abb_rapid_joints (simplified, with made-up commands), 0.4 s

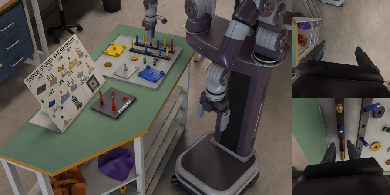R joints 102 42 43 73 0 21 -41, -21 -581 850, 0 0 -100, 87 49 0, 38. L joints 4 26 18 97 0 39 -4, 461 213 1035, 0 0 -100, 0 100 0, 94. Torso joints 794. Base. Camera 1354 778 2031, -53 -55 -65, -70 71 -2
T_ROB_R: MoveAbsJ [101.7,42.0,43.3,73.3,0.0,21.2,-40.8], v10, fine, tool0;
T_ROB_R: g_MoveTo 37.8;
T_ROB_L: MoveAbsJ [3.6,26.3,18.0,97.2,0.0,38.6,-3.6], v10, fine, tool0;
T_ROB_L: g_MoveTo 94.0;
Set_torso [793.9];
Set_base [0.0,0.0,0.0];

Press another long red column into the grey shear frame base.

T_ROB_R: MoveAbsJ [101.6,42.0,43.3,73.3,-0.1,21.2,-40.6], v10, fine, tool0;
T_ROB_R: g_MoveTo 0.0;
Set_base [0.1,0.0,0.0];
